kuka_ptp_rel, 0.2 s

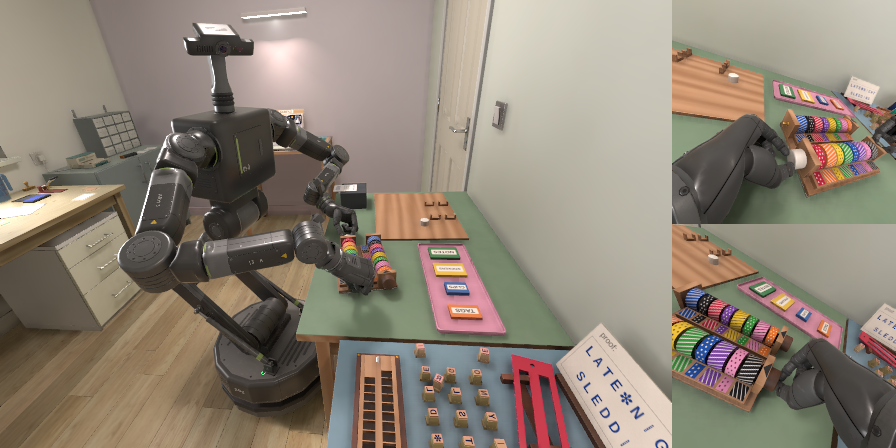R joints 49 56 -54 99 73 -51 13, 506 -230 40, -10 23 -97, 91 41 0, 0, tips 14 40 123, 16 56 125, 7 44 69, -10 41 61, -22 40 56. L joints 48 43 -94 128 -22 -65 153, 394 21 37, 35 -76 -55, -91 -42 0, 3, tips 14 -33 124, 16 -59 125, 6 -44 75, -10 -40 66, -21 -39 60. Torso joints 263. Base. Camera 699 -814 547, -34 82 -46, 93 35 -6

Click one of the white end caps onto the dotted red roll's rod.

R: PTP_REL {A1 -0.15, A2 0.04, A3 -0.07, A4 0.75, A5 -0.62, A6 -0.02, A7 0.89}
R: SET_thumb({thumb_x 0.0, thumb_y -1.1, thumb_z 0.4})
R: SET_index({index_x -0.1, index_y 2.1, index_z 0.0})
R: SET_little({little_x -0.3, little_y 0.6, little_z -1.1})
L: PTP_REL {A1 0.11, A2 -1.09, A3 0.29, A4 -0.68, A5 0.50, A6 -0.30, A7 -0.37}
L: GRIP(1.8)
